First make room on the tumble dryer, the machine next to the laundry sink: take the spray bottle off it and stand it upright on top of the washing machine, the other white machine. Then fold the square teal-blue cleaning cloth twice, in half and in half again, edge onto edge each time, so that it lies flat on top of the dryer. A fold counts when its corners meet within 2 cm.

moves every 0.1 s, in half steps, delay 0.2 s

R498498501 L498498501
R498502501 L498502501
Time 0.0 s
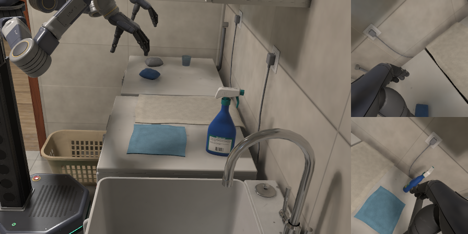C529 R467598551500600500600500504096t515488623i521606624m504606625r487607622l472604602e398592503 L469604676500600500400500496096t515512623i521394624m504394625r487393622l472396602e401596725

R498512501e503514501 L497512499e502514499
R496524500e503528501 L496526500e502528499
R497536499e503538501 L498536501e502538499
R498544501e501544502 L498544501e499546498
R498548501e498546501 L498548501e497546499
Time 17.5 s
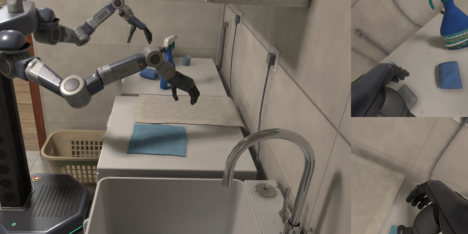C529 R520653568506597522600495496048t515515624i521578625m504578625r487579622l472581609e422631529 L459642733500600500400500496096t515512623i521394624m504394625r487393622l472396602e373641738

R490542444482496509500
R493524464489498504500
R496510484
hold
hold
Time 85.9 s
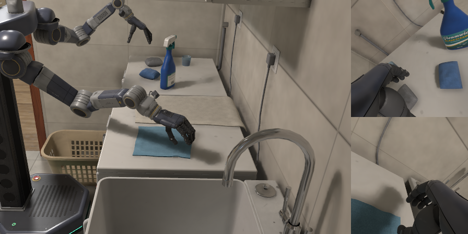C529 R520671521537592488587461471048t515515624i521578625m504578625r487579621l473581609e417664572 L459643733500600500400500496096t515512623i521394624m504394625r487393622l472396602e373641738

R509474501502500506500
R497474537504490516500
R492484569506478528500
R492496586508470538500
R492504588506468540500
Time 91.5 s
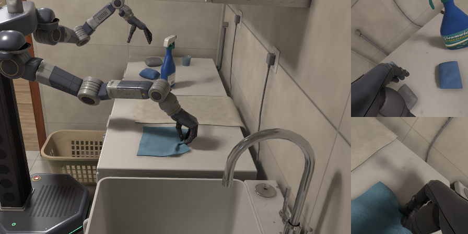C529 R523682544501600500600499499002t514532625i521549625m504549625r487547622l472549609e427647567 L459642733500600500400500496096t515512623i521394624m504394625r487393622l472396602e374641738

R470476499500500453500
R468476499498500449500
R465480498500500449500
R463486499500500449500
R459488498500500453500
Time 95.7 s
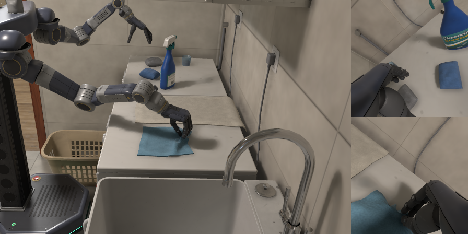C529 R520676544524597500597476500000t515534624i522549625m504549625r487547622l472549609e419659577 L459642733500600500400500496096t515512623i521394624m504394625r487393622l472396602e373641738

hold
R491498499501500491500
R483496500501500478500
R472494500500500466500
R463494499500500455500
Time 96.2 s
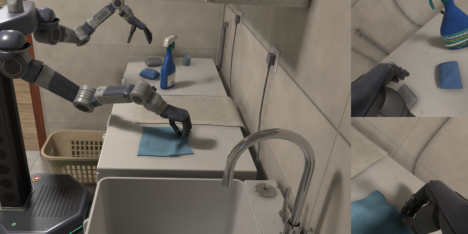C529 R520676545529596500596471500000t515534624i522549625m504549625r487547622l472549609e418661577 L459643733500600500400500496096t515512623i521394624m504394625r487393622l472396602e373641738

R454492498501502451500
R446492499500502455500
R434494499500500466500e415560502
R425496498500500477500e418550497
R423502499501500487500e420542491
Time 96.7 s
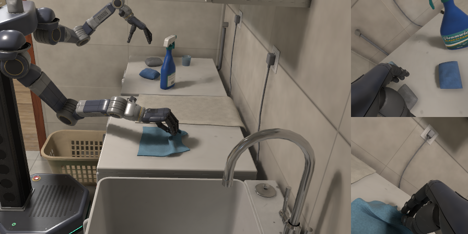C529 R509674545564577499577436499000t515535624i522549625m504549625r487547622l472549609e399679581 L459642733500600500400500496096t515512623i521394624m504394625r487393622l472396602e373641738

R426510502e425534487
R439516501501500497500e434528484
R451522499e442520483
R465520498
R478512499
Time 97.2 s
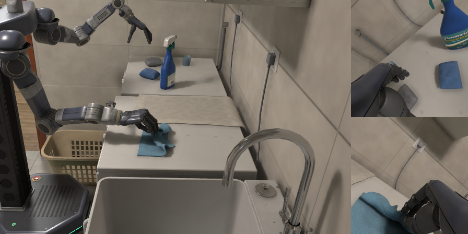C529 R490676545571570499570429499000t515535624i522549625m504550625r487547622l472549609e377691578 L458643733500600500400500496096t515512623i521394624m504394625r487393622l472396602e374641738

R489506498
hold
hold
hold
hold
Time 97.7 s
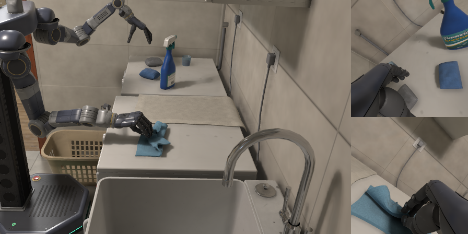C529 R486678545571570500570429499000t515535624i522549625m504550625r487547622l472549609e370693576 L459642733500600500400500496096t515512623i521394624m504394625r487393622l472396602e374641738

hold
R497498499t502513495i498491496m500496498r500501500l500501500
R497496499t501503498i499503500m500507500r499509501l498508501
R497496499t500488500i500519502m500523501r498525501l498522502
R497496499t500479500i499529500m500527501r499530501l500529500
R497496499t500478501m500519500r500521500
R497496499t500487500i499516498m500512499r502510499
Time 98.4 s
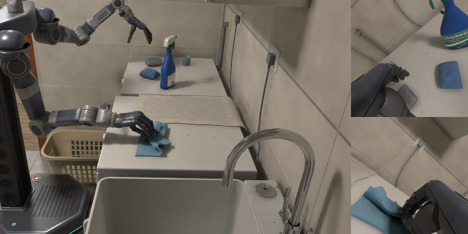C529 R486678545571571500570429499015t515531624i522559627m504563626r486562623l470563611e370693576 L459642733500600500400500496096t515512623i521394624m504394625r487393622l472396602e374641738

R497496497r501506498l501506499
R497496497i500502500r501504499
R497496499
R497496499
R497496499
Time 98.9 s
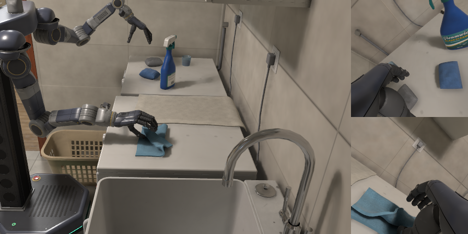C529 R486677545571571500570429499052t515514624i521581625m504580625r487580622l472582609e370693576 L459642733500600500400500496096t515512623i521394624m504394625r487393622l472396602e374641738

R497496499
R497496499
R497494499
hold
R497496497
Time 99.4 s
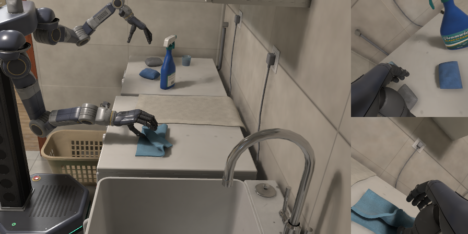C529 R486676545571571500571429499052t515513624i521580625m504580625r488581622l472582609e371693576 L459642733500600500400500496096t515512623i521394624m504394625r487393622l472396602e374641738

R497496497
hold
hold
hold
R497484497499496509500t500503500i500499500r500496500l500497500
R498468494498490518500t501508500i500497500m500498500
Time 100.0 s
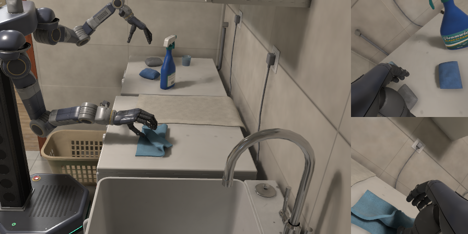C529 R486675545571570500570429499052t515513624i521580625m504580625r488581622l472582609e371692576 L459642733500600500400500496096t515512623i521394624m504394625r487393622l472396602e374641738

R505458490497486527500t500502500i500499500m500499500
R513460489494482536500t500506500i500496500m500498500
R528474483492480541500t500499500i500498500m500498500
R542490480491478544500t500504500i500497500
R549498482491476544500t500498500i500499500
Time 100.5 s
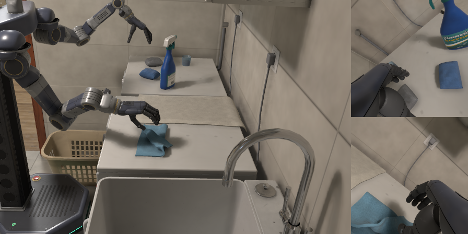C529 R487667544552585504585448510044t515519624i521577625m504578625r488577622l472579609e392685579 L459643733500600500400500496096t515512623i521394624m504394625r487393622l472396602e374641738

R549498482491474544500m500499500
R549500484490476542500i500501500
R548504484488478543500
R541518489488478541500
R534532494486478537500
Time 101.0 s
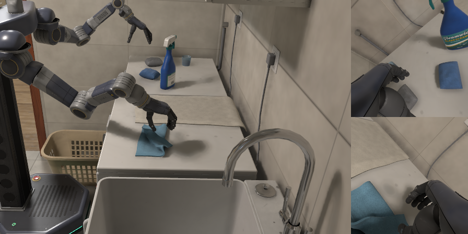C529 R500668539511599502593489534044t515518624i521576625m504576625r488577622l472579609e418662566 L459642733500600500400500496096t515512623i521394624m504394625r487393622l472396602e373641738

R525542499486482531500
R515544501488488524500
R504534500492494514500
R500520500
R498510501
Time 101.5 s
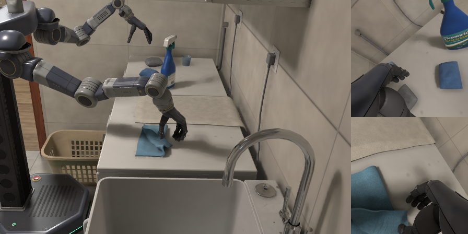C529 R506677537480597489585523548044t515517624i521577625m504576625r488577622l472579609e428643555 L459642733500600500400500496096t515512623i521394624m504394625r487393622l472396602e373641738

hold
hold
hold
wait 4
R496504500503500497500
R495510498504500494500
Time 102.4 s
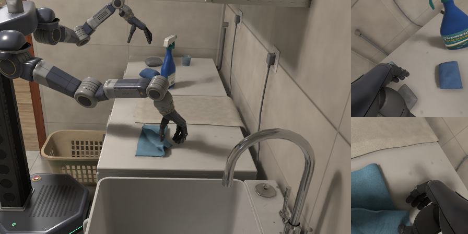C529 R506679537480597488585523548044t515517624i521577625m504576625r488577622l472579609e427643555 L459642733500600500400500496096t515512623i521394624m504394625r487393622l472396602e373641738

R497510497504500494500
R497506499502500495500t500502500i500497500m500498500r500498500l501497500
R495504498499500498500t500504500i500498500m500499500r500494500l501494500
R495500498499500503500t500503500i500497500m500497500r500497500l500498500
R494498496498500505500i500499500m500499500r500495500l500495500
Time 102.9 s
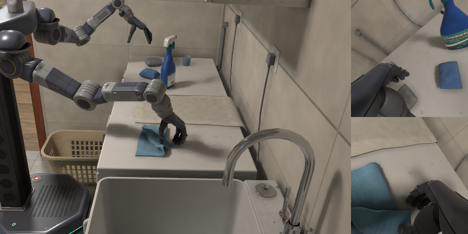C529 R506681537483598491585519549044t515517624i521577625m504576625r488577622l472579609e426646555 L459642733500600500400500496096t515512623i521394624m504394625r487393622l472396602e373641738

R492498496498500505500t500506499i500496499m500498499r500496500l500496500
R492500496498500505500t500504500i500495500m500495500r500497500
R492498496r500496500l500496500
R492498496499500498500t500502501i500497501
R492496496504500492500t500503500i500495500m500495500r500496500l500495500
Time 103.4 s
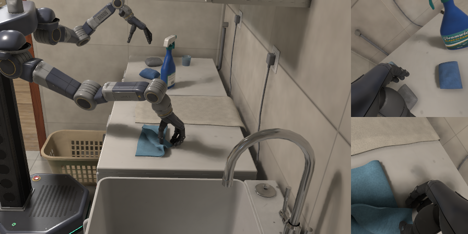C529 R505681536480597489585523548033t515524624i521571625m504573625r488569622l473572609e427645555 L459642733500600500400500496096t515512623i521394624m504394625r487393622l472396602e373641738

R492494496511500483500t500504500i500495500m500495500r500497500
R489492493516500473500t500504500i500494500m500495500r500495500l500495500
R487492494519500470500t500504500i500496500m500495500
R487492494519500470500t500504500i500494500m500495500r500495500l500494500e483538517
R486492492516500473500t500504500i500494500m500495500r500495500l500494500e485530516
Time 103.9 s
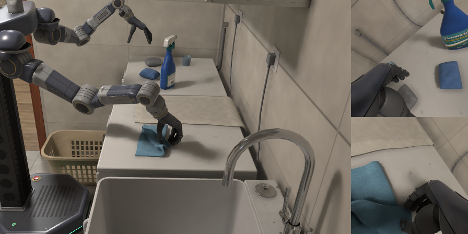C529 R504680535492600495587509549022t515528624i521564626m504565625r488564622l472566609e424652556 L459642733500600500400500496096t515512623i521394624m504394625r487393622l472396602e373641738

R486494492512500476500t500504500i500494500m500495500r500495500l500494500
R489496493511500483500t500504500i500494500m500495500r500494500l500494500
R490498495507500489500t500504500i500494500m500495500r500494500l500494500
Rt500504500i500494499m500495500r500494500l500494500
R496496500t499504500i500493499m500495500r500494500l500494500
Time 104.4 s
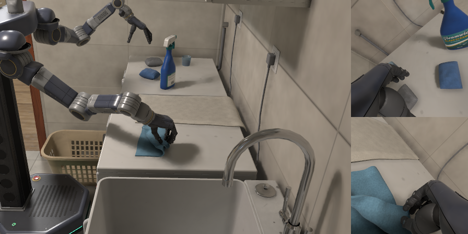C529 R502678534516598509585481548008t515533624i521556626m504557625r488557622l472557610e419661560 L459642733500600500400500496096t515512623i521394624m504394625r487393622l472396602e374641738

R492488495503500497500t499505500i500494499m500495500r500494500
R484480491507500491500t500505500m500495500
R479478489508500488500t500505500m500495500
R479478491507500489500t500507500
R487486494504500492500t501503499i500502500m500502499r500504500l501503500
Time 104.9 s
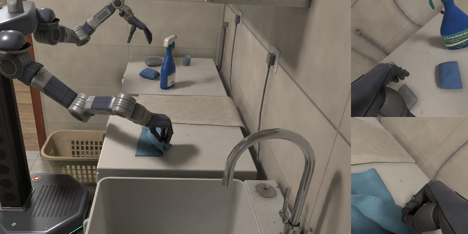C529 R500677534520597512585476548000t515538625i521549625m504551626r487548622l472550610e418663560 L459643733500600500400500496096t515512623i521394624m504394625r487393622l472396602e374641738

Rt501503499
Rt501503499m500502500
Rt501505498m500501500
Rt501506498i500501500
Rt501505499
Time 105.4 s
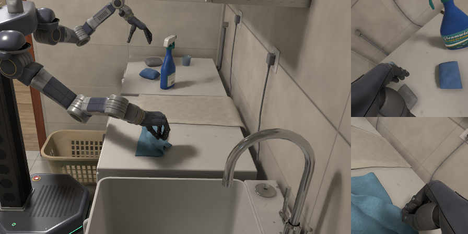C529 R497673532527595516583469547000t514538625i521548625m504550625r487550622l473552610e417664560 L459642733500600500400500496096t515512623i521394624m504394625r487393622l472396602e374641738

Rt501506499
hold
Rt501505498
hold
Rt501504498i500501500
Rm500499500
Rt501505499
Rt501506499
hold
Rt501504499
Ri500502500
Rt501503499
hold
hold
Rt501504498
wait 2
Rt501506499i501501500
Rt501505499i501502501r500501500l499501500
R501498497498504505500t501496500i501511502m500510501r499510501l498509501
R503496497497510510500t500479501i501525503m500520502r499524501l497519502
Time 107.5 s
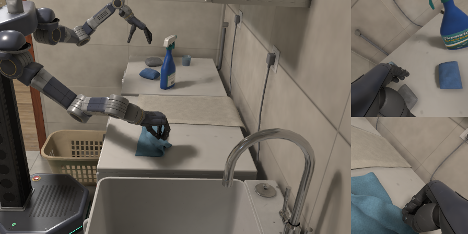C529 R497673532527595516583469547000t514539624i521549625m504550625r487551622l473552610e418664560 L459642733500600500400500496096t515512623i521394624m504394625r487393622l472396602e374641738

R507492497494516513500t500468500i502534501m500530501r500528500l500529500
R509492495494522517500i500527500m500522500r501520499l501522499
R511492494492524520500i499517497m500515499r501511499l501515498
R511492494492522518500t501495499i498506497m500508499r500507499l501508499
R511492494492522518500
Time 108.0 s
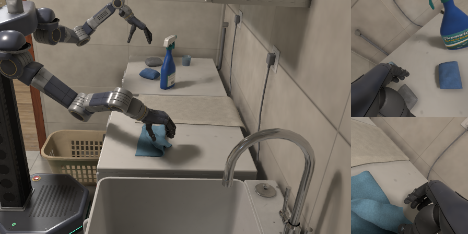C529 R499672532520597510589477540041t514518625i523574629m504573627r487575623l471576611e419662561 L459642733500600500400500496096t515512623i521394624m504394625r487393622l472396602e374641738

R509492495493520515500t501500500
R505496496495512510500r500501500
R501498497498506507500
R499500498500506506500
R499500496500510506500
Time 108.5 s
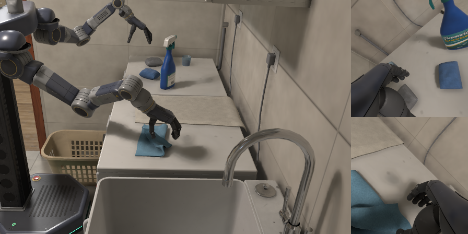C529 R501671530504600501598496521061t515509624i521585625m504585625r487585622l472587610e422657561 L459642733500600500400500496096t515512623i521394624m504394625r487393622l472396602e374641738

R500500496500514511500
R504500494498520518500
R504500492499522520500
R504500492499522520500
R502502493499522520500
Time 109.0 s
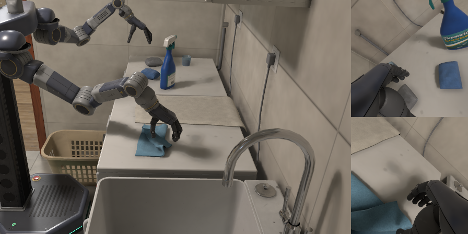C529 R502671529493600500599507509061t515509624i521585625m504585625r487585622l472587610e424654561 L459642733500600500400500496096t515512623i521394624m504394625r487393622l472396602e374641738

R502504493500520517500
R502514495500514513500
R501520497498508507500
R497522499
R497516499500500500500
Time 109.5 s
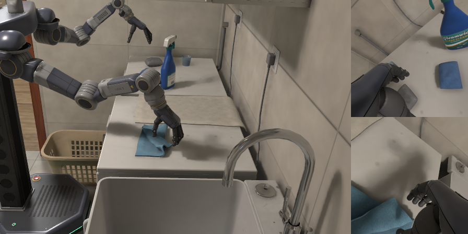C529 R502673528477597503597524491061t515509624i521585625m504585625r487585622l472587610e426647558 L459642733500600500400500496096t515512623i521394624m504394625r487393622l472396602e373641738

R497508499
hold
hold
R497500499
R492508495501492502500
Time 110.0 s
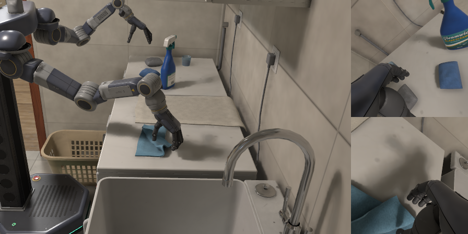C529 R502676527475597502596525489061t515509624i521585625m504585625r487585622l472587610e426649558 L459642733500600500400500496096t515512623i521394624m504394625r487393622l472396602e373641738

R484518491501486502500
R482518492503488501500
R481512494
R482504498500498500500
R486500503
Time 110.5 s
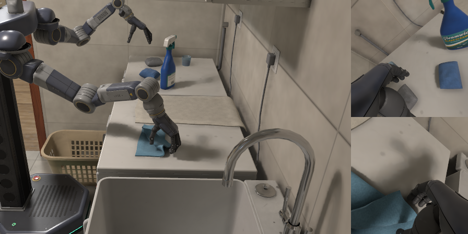C529 R500680526474597501597526497061t515509624i521585625m504585625r487585622l472587610e425651557 L459642733500600500400500496096t515512623i521394624m504394625r487393622l472396602e373641738

R489498504
R491496503
R492490501
R494486502
R494482502
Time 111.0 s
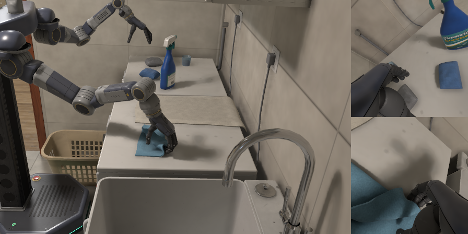C529 R497680527474597501597526497061t515509624i521585625m504585625r487585622l472587610e424654559 L459642733500600500400500496096t515512623i521394624m504394625r487393622l472396602e373641738

R492480501
R491480499e505490507
R491482499t500503500i500497500m500497500r500497500l500497500
R495490498499500498500t500505500i500498500m500499500r500494500l500494500
R499498498t500503500i500497500m500497500r500497500l500499499
